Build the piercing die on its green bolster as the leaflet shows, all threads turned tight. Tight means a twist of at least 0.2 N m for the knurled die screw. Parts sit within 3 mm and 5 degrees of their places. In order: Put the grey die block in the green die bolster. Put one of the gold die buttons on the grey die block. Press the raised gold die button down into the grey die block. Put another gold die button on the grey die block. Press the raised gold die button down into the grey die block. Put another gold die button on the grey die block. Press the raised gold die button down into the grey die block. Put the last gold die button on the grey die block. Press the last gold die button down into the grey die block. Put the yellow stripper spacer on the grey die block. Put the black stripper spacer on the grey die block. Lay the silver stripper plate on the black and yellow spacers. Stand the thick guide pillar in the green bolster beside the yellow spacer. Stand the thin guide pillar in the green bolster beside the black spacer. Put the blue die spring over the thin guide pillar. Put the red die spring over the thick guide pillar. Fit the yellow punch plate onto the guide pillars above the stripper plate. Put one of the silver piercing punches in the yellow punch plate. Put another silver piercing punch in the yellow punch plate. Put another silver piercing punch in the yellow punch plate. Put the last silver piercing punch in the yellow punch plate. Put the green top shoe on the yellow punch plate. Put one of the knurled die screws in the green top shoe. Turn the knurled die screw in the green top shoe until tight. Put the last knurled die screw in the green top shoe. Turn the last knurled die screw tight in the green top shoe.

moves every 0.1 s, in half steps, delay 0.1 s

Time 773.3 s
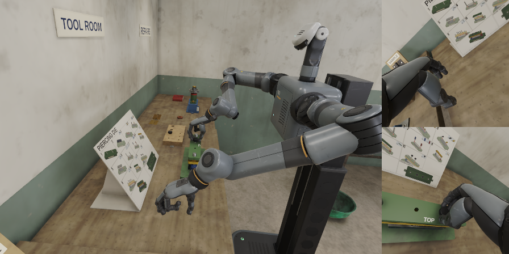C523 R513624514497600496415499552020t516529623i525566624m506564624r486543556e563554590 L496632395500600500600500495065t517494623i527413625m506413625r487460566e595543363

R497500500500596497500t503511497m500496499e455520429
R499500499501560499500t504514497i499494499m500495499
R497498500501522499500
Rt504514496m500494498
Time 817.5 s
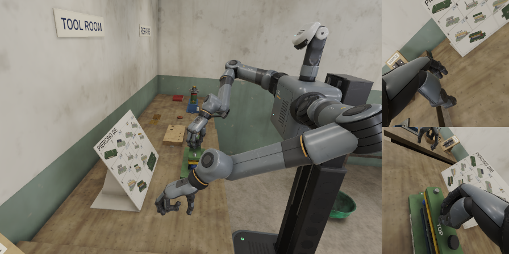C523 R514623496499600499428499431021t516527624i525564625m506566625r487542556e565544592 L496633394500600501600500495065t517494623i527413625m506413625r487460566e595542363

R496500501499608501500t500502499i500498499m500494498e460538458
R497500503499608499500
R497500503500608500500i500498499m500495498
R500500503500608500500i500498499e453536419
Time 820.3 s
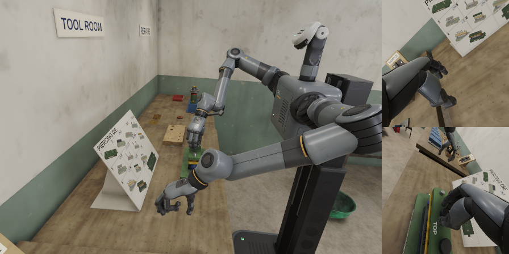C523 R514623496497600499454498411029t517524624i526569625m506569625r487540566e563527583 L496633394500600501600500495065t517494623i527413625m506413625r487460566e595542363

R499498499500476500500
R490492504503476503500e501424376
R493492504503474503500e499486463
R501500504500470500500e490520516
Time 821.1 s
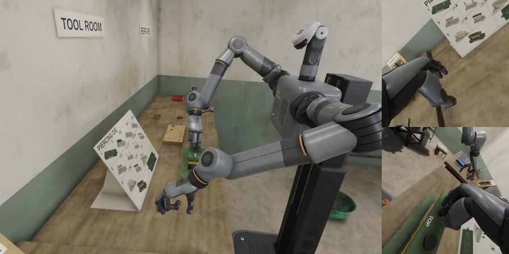C523 R514623496497600498507498400029t517524624i526569625m506569625r487540566e559512559 L496632395500600500600500495065t517494623i527413625m506413625r487460566e595542363

R501502499501416501500e469552486
R500502503501420499500e470556493
R499502504501456499500
R499500501
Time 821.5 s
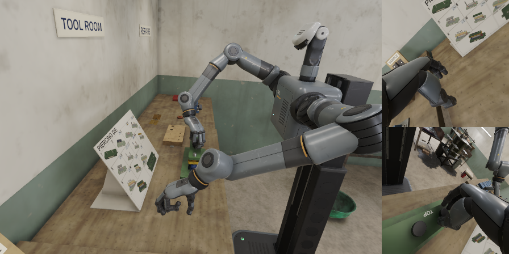C523 R514623496497600498553500415030t517523624i526569625m506569625r487540566e554521557 L496632394500600501600500495065t517494623i527413625m506413625r487460566e595542363

hold
hold
hold
R499502501500494500500
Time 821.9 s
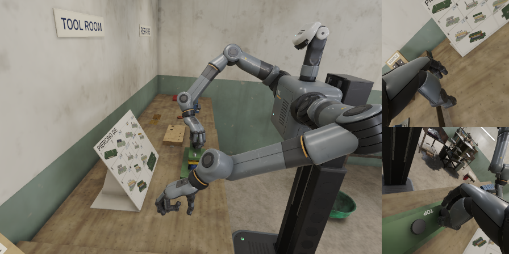C523 R514623497498600498558500418029t517524624i526569625m506569625r487540566e553522556 L496633394500600501600500495065t517494623i527413625m506413625r487460566e595542363

R500502503500484500500e494516503
R500500500500452500500e483544500
R500500500501422501500e473568491
R499502501504406501500e473572474
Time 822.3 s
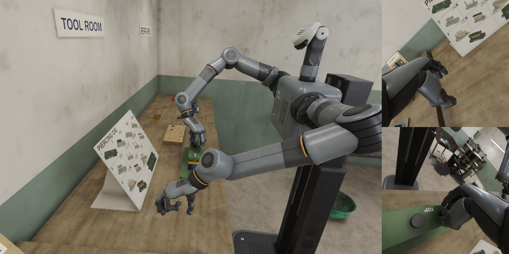C523 R514623497498600498576500435029t517524624i526569625m506569625r487540566e551526556 L496632394500600500600500495065t517494623i527413625m506413625r487460566e595542363

R497502503504402501500
R497500500503402500500
R499498499503402500500
R499498499504404501500
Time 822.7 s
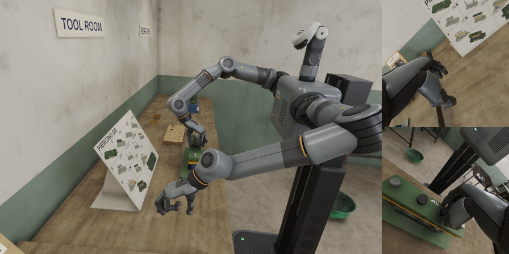C523 R513624497498600498600502500029t517524624i526569625m506569625r487540566e547537547 L496633394500600500600500495065t517494623i527413625m506413625r487460566e595542363

R499498499504402501500
R499500499504402501500
R500500497504402501500
R500498497503404503500e515456464
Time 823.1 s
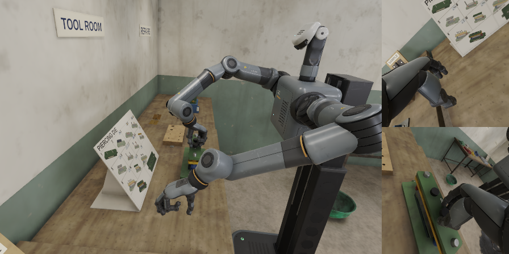C523 R513624497498600499575502566029t517524624i526569625m506569625r487540566e547535535 L496633394500600500600500495065t517494623i527413625m506413625r487460566e595542363

R500498497501410501500
R500498500503444500500
R500500500503480500500
R499500501500498500500
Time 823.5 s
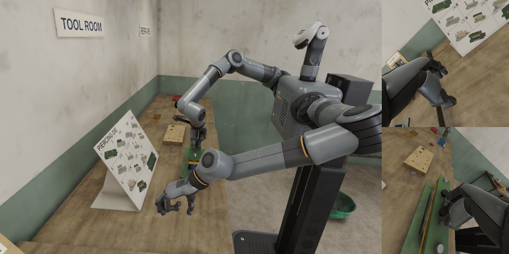C523 R513624497498600499533502594029t517524624i526569625m506569625r487540566e550528530 L496632394500600501600500495065t517494623i527413625m506413625r487460566e595542363

hold
hold
R503500500500502500500t500503500i500498500m500497500
R503500500500504500500i500499500m500499500
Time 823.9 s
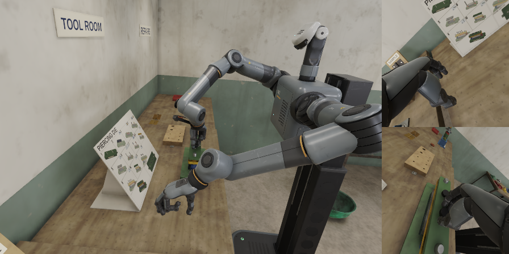C523 R512624497498600499532502595029t517524624i526569625m506569625r487540566e550528530 L496633394500600501600500495065t517494623i527413625m506413625r487460566e595542363

R501500499500508500500t500507499i500497500m500497499r500501499
R500500500500514500500t499500500i500497500m500497500r500500501
R500500503499546499500t500505498m500497499r500501500
R501500504497580500500t501510498i500496499m500496499r500500498
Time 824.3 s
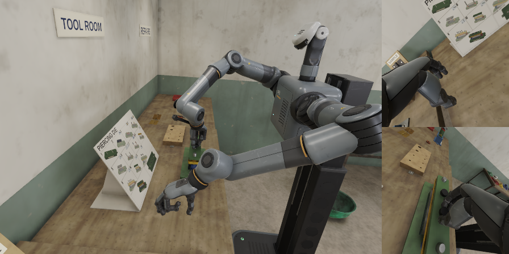C523 R513624497498600499541502591023t517526624i525566625m506566624r487540566e550529530 L496633394500600501600500495065t517494623i527413625m506413625r487460566e595542363

R501502504497596500500t502516496i500495498m500494498
R501502504497600500500i500495498m500495498r500500497
R503500503499600499500t503515496i500494498m500494498r500500497e494522547
R504500504497600497500r500500497
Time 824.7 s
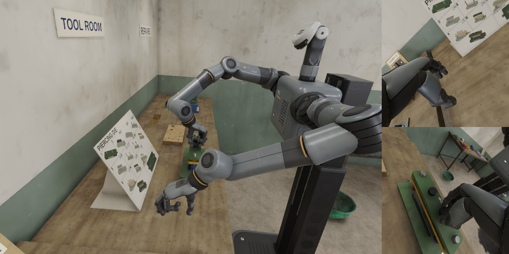C523 R513624497497600499590503543020t516529623i525565624m506564624r487540563e547536536 L496633394500600501600500495065t517494623i527413625m506413625r487460566e595542363

R504500504496600499500r500500497
R506500503497600500500r500500497e507490573
R506500503497602497500
R506500503496600499500r500501497
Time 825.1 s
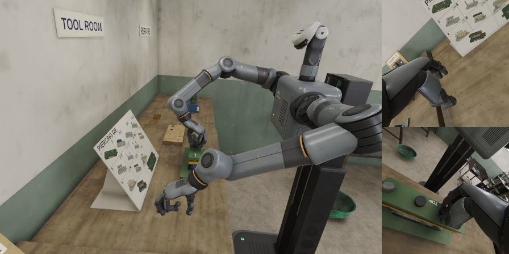C523 R513624497497600499598503480019t516528623i525565624m506564624r487541560e547537549 L496633394500600501600500495065t517494623i527413625m506413625r487460566e595542363

R507500501496600499500
R507500501497600500500e532470576
R507500498497600500500r500501499
R507500498496600499500
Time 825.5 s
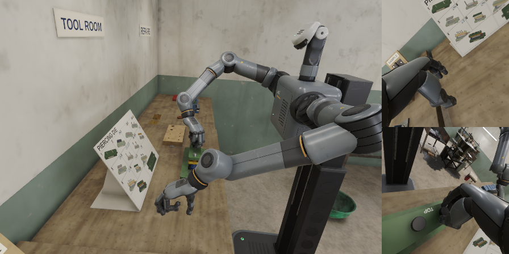C523 R513624497497600499559501419019t515529623i525565624m506564624r487541557e552532566 L496633394500600501600500495065t517494623i527413625m506413625r487460566e595542363

R506500497496600499500
R506500497497594500500
R506500497497560500500
hold
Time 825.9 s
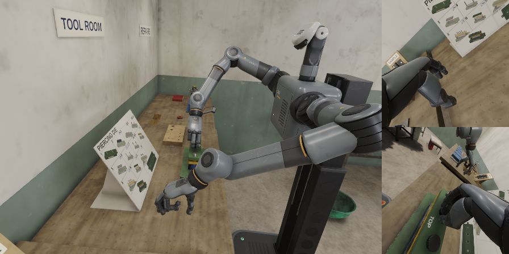C523 R513624497498600500485499401019t515529623i525565624m506564624r486542557e559526576 L496633395500600500600500495065t517494623i527413625m506413625r487460566e595542363

hold
hold
R506498497500494500500t503511497i500496499m500495498
R507498496500482500500t501504500i500498500m500498500
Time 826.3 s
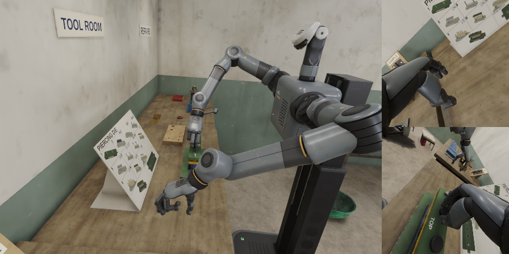C523 R513624497498600499481499402019t515529623i525565624m506564624r486542557e560525577 L496633395500600500600500495065t517494623i527413625m506413625r487460566e595542363

R507498496501446501500t500499500i500501500m500501500
R506498497503412500500t500499500i500501500
R503500500503394500500t500499500i500503500m500502500e461532448
R499500501503394500500i500502500m500502500
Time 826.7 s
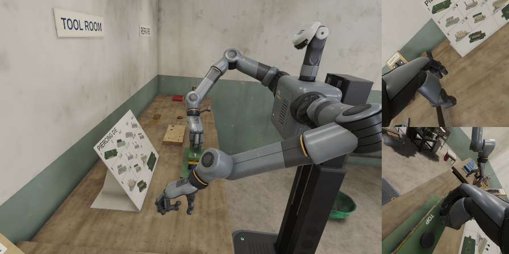C523 R514623497498600499517500402023t515526624i525566624m506566624r486542557e557528574 L496632395500600500600500495065t517494623i527413625m506413625r487460566e595542363

R497500500503394500500i500501500
R499500499503392500500t499500499i500499500
R499500499503392500500
R499500499504392501500e480514406
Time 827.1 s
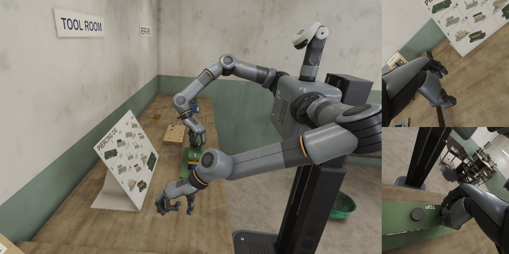C523 R514624497498600499587501451026t515525623i525567624m506568624r486542557e549535560 L496633394500600500600500495065t517494623i527413625m506413625r487460566e595542363

R499498499504392501500
R499498499504392501500t500502500
R499500499504392501500
R499500499504392501500
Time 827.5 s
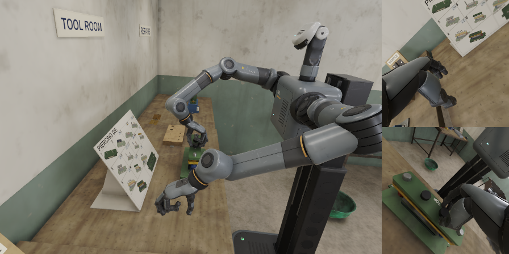C523 R513624497498600499596502527026t515525623i525566624m506568624r486542557e546538542 L496633394500600501600500495065t517494623i527413625m506413625r487460566e595542363

R499498499504392501500e512466447
R500498497504392501500
R501498499503392503500
R500500497503392503500
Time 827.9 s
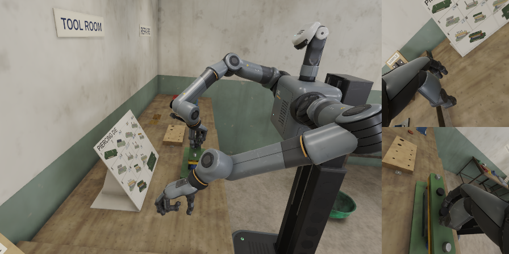C523 R513624497498600499557502582025t515526623i525566624m506568624r486542557e549532532 L496633394500600501600500495065t517494623i527413625m506413625r487460566e595542363

R499498499504394501500e522444491
R501498499503402500500t500499500
R501498499503438500500
R501500499501478501500
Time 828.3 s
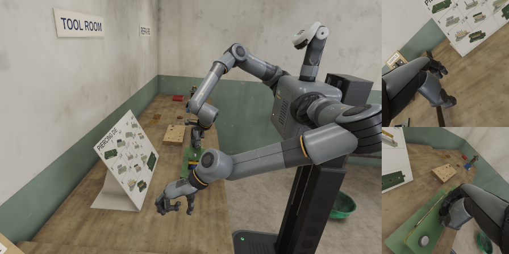C523 R513624496497600499483500598025t515526623i525567624m506568624r486542557e553521530 L496633394500600501600500495065t517494623i527413625m506413625r487460566e595542363

R500500500500498500500
hold
hold
R500500500500502500500t502502500m500497500r500498510
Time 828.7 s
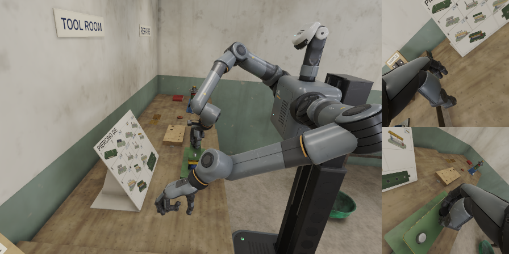C523 R513624496498600499473500596026t515525623i525567624m506568624r486542557e554519531 L496633394500600501600500495065t517494623i527413625m506413625r487460566e595542363

R499500501500504500500i500501500m500499500
R499500501500508500500t502506499i500498500m500497499r500499507
R499500501500516500500t501512497i500495499m500495498r500501499
R499500501499548501500t501515497i499493499m500494498r500500497
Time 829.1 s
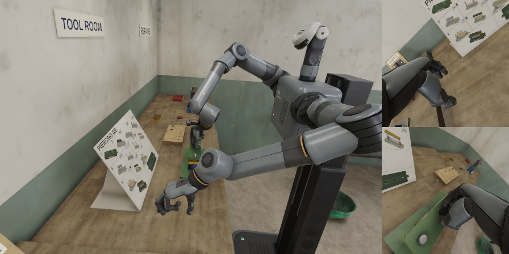C523 R513624496498600499477500597022t517527623i525566624m506566624r487540566e553520530 L496633394500600501600500495065t517494623i527413625m506413625r487460566e595542363

R497500503497584500500m500494498r500500497
R499500504496602499500m500493498r500500497e480550500
R500502506496606499500t503514496i499493498m500492497
R501502504497608500500t503513496i500494498r500500497
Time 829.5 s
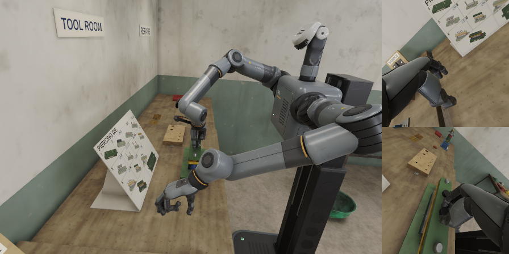C523 R512624497497600499537502593019t516529623i525565624m506565624r487541561e550527530 L496633394500600501600500495065t517494623i527413625m506413625r487460566e595542363

R501502504497608500500t503512497i500495499m500493498
R503502503497606500500t502511497m500495498r500501497
R503500503496606499500t502512497e492520551
R503502503496606499500t501511497r500501498
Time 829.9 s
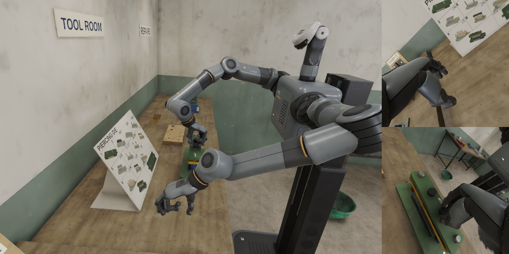C523 R513624497497600500592503539019t517529623i525565624m506564624r487541558e547537536 L496633394500600501600500495065t517494623i527413625m506413625r487460566e595542363

R504502501497606500500i500496499m500495499r500501499
R504500501497608500500t502510498r500501499
R504500501494608500500m500496499
R504502501494608500500t502510498i500497499e526474589
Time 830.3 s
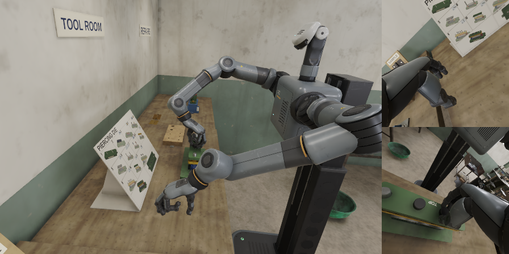C523 R513623497497600501593503462020t516528623i525564624m506565624r486543557e547537551 L496633394500600501600500495065t517494623i527413625m506413625r487460566e595542363

R504502499494608500500t502509498
R504500499497606500500t502507498i500498500m500497499
R504500499497606500500
R503502497496606501500
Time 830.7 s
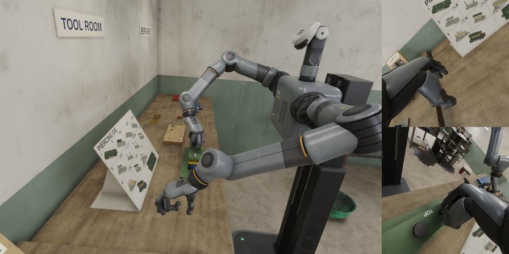C523 R513623497498600500538501408020t517528623i525565624m506565624r486543557e553531569 L496633395500600501600500495065t517494623i527413625m506413625r487460566e595542363

R503500497496600501500
R504500499497564500500t501509498
R504500499499524501500t501510498i500496499m500496499
R501500499
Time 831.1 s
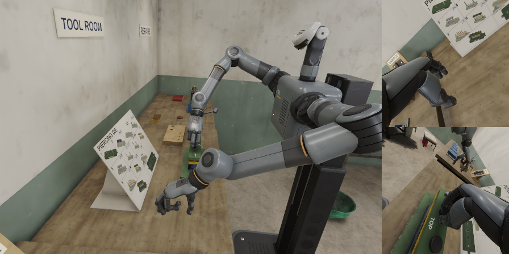C523 R514623497498600500483499401020t516528623i525565625m506565625r486543557e560525577 L496632395500600501600500495065t517494623i527413625m506413625r487460566e595542363

Rt502510498m500495498
R501500499500498500500t502507499i500497499m500497499
R503502497500494500500t501502500i500499500m500499500
R504502499500482500500t500499500i500501500m500501500
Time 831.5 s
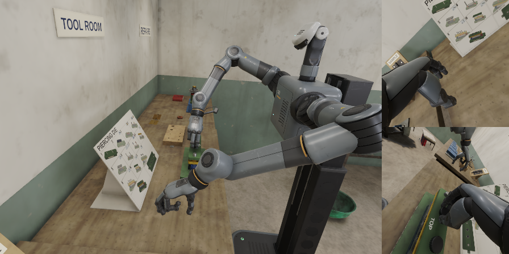C523 R513623496498600499482499402020t516528623i525565624m506565625r486543557e560525577 L496632395500600500600500495065t517494623i527413625m506413625r487460566e595542363

R504502499500448500500t500499500i500502500m500502500
R503502500503414500500t500499500i500503500m500502500
R499502501503396500500t500498500i500503500m500503500e461532448
R496500501503394500500
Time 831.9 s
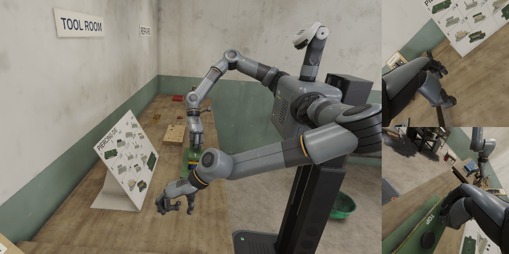C523 R514624497498600499517500402024t516526624i525566625m506567625r486543557e557529575 L496632395500600500600500495065t517494623i527413625m506413625r487460566e595542363

R497500500503394500500
R499500501503392500500i500501500
R499500501503392500500
R499498501504392501500e480514408
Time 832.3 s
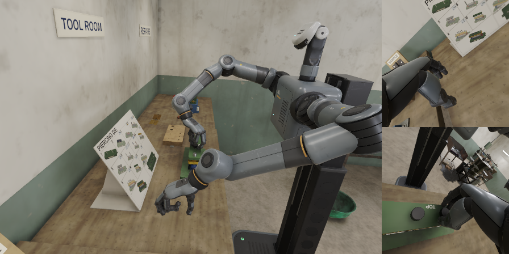C523 R514624497498600499587501451028t516524624i525568625m506569625r486543557e549536560 L496633394500600500600500495065t517494623i527413625m506413625r487460566e595542363

R499498499504394501500
R499498499504392501500
R499500499504392501500
R496500499504394501500e507478435
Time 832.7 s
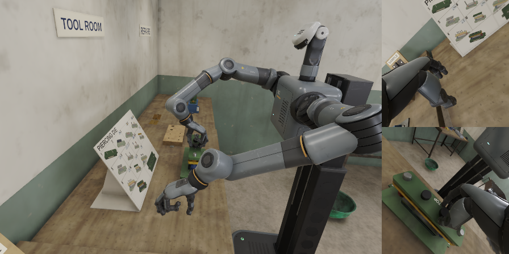C523 R513624497498600499598502518028t516524624i526569625m506569625r486543557e546538542 L496633394500600500600500495065t517494623i527413625m506413625r487460566e595542363

R497498500504394501500
R499498499504392501500i500501500r500499503
R500498497504392501500r500498506
R499500499504394501500r500497507
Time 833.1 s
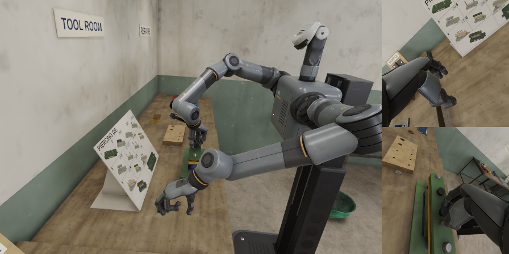C523 R513624497498600499556502583028t516524624i526569625m506569625r486542557e548532532 L496633394500600501600500495065t517494623i527413625m506413625r487460566e595542363

R499498499503394500500r500499506
R500498497503402500500t501500500r500500504e523444500
R501498499501438501500r500500503
hold
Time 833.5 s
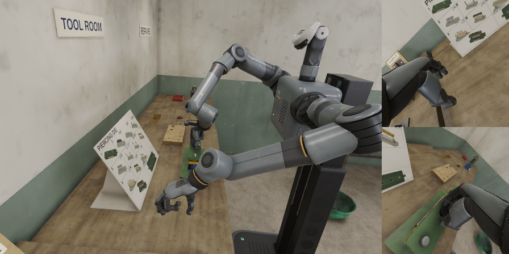C523 R513624496498600500482500598029t516524624i526570625m506569625r487540565e552521530 L496633394500600501600500495065t517494623i527413625m506413625r487460566e595542363

R500500500500498500500r500500501
hold
Rt500503500i500497500m500497500
R500500500500504500500t500502500i500499500m500498500
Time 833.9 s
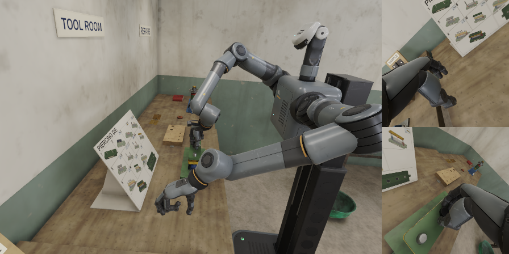C523 R512624496498600500473500596029t517524624i526570625m506569625r487540567e553519530 L496633394500600501600500495065t517494623i527413625m506413625r487460566e595542363

R499500501500506500500t500507499i500497500m500496499r500500499
R499500501500506500500t500503500i500497500m500498500r500500501
R499500501500514500500t500505499m500497499r500500499
R500500503497548500500t501510497i500495498m500495498r500500497
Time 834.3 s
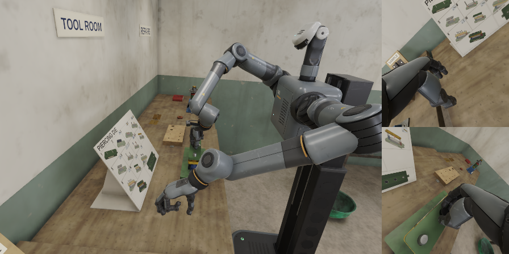C523 R512624496498600500476500597023t517527623i525567625m506566625r487540566e553520530 L496633394500600501600500495065t517494623i527413625m506413625r487460566e595542363

R500502503497586500500t502515496i500494498m500493497
R499502504497602500500t502514496r500500497
R501500504497606500500t502514496m500492498r500500497
R501500504497606500500i500495499
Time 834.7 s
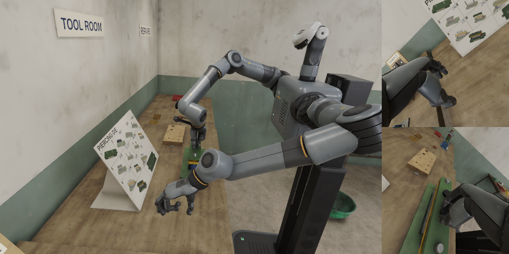C523 R512624497497600499537501593019t517529623i525565624m506565624r487540563e550528530 L496633394500600501600500495065t517494623i527413625m506413625r487460566e595542363

R501500504496606499500r500500497e486540529
R503500503496606499500r500500497
R503500503497606500500
R503500503497606500500t501513497m500494498r500501498
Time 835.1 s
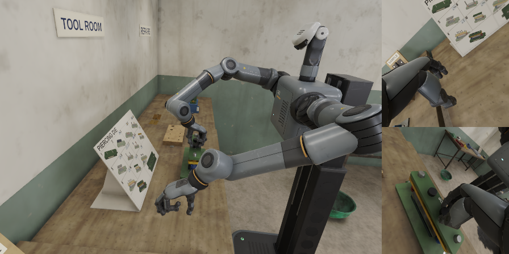C523 R513624497498600500592502538019t517529623i525564624m506565624r487540559e547537536 L496633394500600501600500495065t517494623i527413625m506413625r487460566e595542363

R504500501496606501500t501512497i500496499r500501498
R504500501496606501500t501511497e510486582
R503500500497606500500t501510497i500497499m500495498r500501499
R503500500497606500500
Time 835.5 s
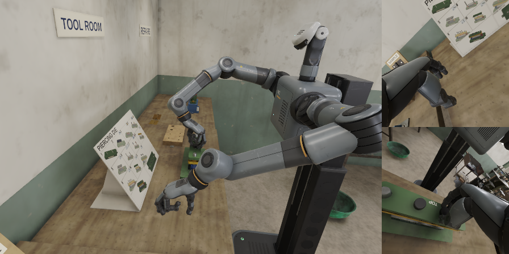C523 R513624497498600500592502462019t517528623i525564624m506565625r487541557e547538552 L496632394500600501600500495065t517494623i527413625m506413625r487460566e595542363

R504500499496606501500t501509498i500498500m500496498r500501499
R503500497496606501500t501511497i500497499m500495498e540466580
R503500497496606501500t501513497i500496499m500493498
R503500497496606501500
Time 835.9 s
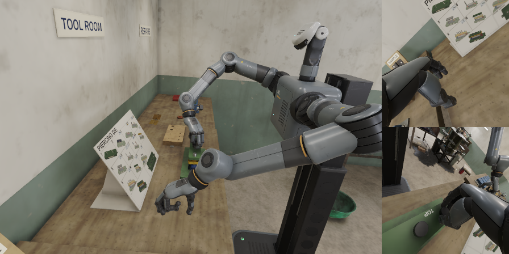C523 R513624497498600500538501408020t517529623i525564624m506565624r486542556e553532569 L496633395500600501600500495065t517494623i527413625m506413625r487460566e595542363

R501500496497600503500t502514496i500495499
R500498497499562501500m500493497
R501498499499522501500t501513496
Rt501511497i500496499
